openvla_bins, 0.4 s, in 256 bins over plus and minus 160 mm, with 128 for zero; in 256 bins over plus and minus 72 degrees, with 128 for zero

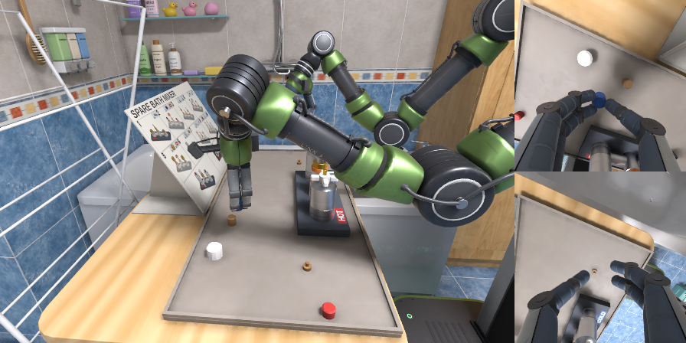R 136 -173 968, 3 90 43, 93 -18 32, 29, tips 0 -24 146, 12 23 147, -12 23 146. L -38 55 575, 2 90 43, -20 -42 89, 11, tips 0 15 145, 12 -15 146, -12 -11 147. Base. Camera 406, -3 -90 -43

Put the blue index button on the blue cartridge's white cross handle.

128 128 128 128 128 128 60 128 128 128 128 128 128 128 128 128 181 75 174 129 127 130 0 128 128 128 128 128 128 128 128 128 128 128 128
